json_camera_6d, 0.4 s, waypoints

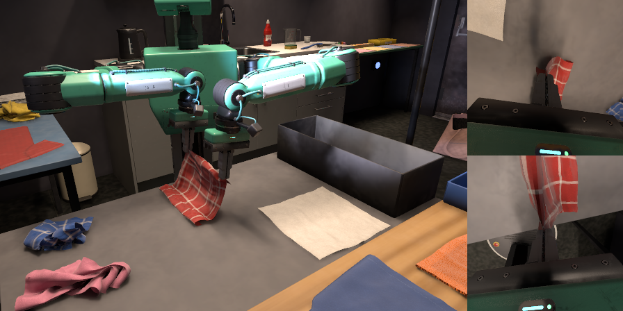R -144 -24 1084, -9 93 35, -83 13 -54, 2. L -25 48 910, -9 94 32, -83 11 -55, 2. Base. Camera 534, -2 -92 -40
{"right": {"position": [-0.144, -0.024, 1.084], "rotation": [0.551, 0.338, -0.763, -0.830, 0.126, -0.544], "gripper": 0.002}, "left": {"position": [-0.025, 0.048, 0.910], "rotation": [0.554, 0.315, -0.770, -0.828, 0.113, -0.550], "gripper": 0.002}, "base": [0.000, 0.000, 0.000]}

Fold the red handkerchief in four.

{"right": {"position": [-0.112, -0.006, 1.116], "rotation": [0.558, 0.332, -0.760, -0.820, 0.078, -0.567], "gripper": 0.000}, "left": {"position": [0.009, 0.067, 0.942], "rotation": [0.555, 0.316, -0.769, -0.821, 0.058, -0.569], "gripper": 0.000}, "base": [0.000, 0.000, 0.000]}
